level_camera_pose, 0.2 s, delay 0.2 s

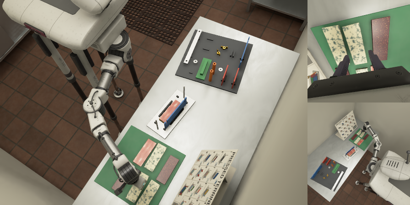R -208 1347 246, 0 100 0, -87 0 49, 56. Base. Camera 1416, -8 89 44, 100 9 0
R448837312500600500413500549056 B500500500

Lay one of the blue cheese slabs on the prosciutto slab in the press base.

R448838310500600500413500549056
